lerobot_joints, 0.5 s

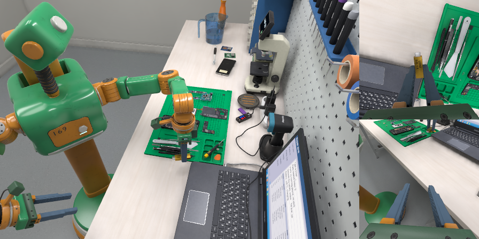R joints 56 52 -34 99 -63 87 -47, 356 -86 833, -4 80 -60, 100 2 -4, 42. L joints 109 56 -89 80 -82 107 -90, 390 284 826, 1 -2 -100, -90 44 -2, 17. Torso joints 585. Camera 833 9 1514, -61 36 -70, 54 84 -3
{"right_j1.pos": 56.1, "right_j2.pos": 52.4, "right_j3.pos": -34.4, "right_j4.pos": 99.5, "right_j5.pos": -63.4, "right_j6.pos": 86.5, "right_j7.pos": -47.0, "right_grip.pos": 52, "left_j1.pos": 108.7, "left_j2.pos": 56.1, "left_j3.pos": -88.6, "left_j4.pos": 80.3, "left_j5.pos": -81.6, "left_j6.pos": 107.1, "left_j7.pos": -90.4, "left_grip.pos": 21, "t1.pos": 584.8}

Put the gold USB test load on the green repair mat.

{"right_j1.pos": 50.5, "right_j2.pos": 44.1, "right_j3.pos": -37.6, "right_j4.pos": 116.5, "right_j5.pos": -74.4, "right_j6.pos": 63.5, "right_j7.pos": -30.5, "right_grip.pos": 52, "left_j1.pos": 111.7, "left_j2.pos": 67.9, "left_j3.pos": -88.4, "left_j4.pos": 78.3, "left_j5.pos": -85.6, "left_j6.pos": 112.0, "left_j7.pos": -66.0, "left_grip.pos": 0, "t1.pos": 584.8}
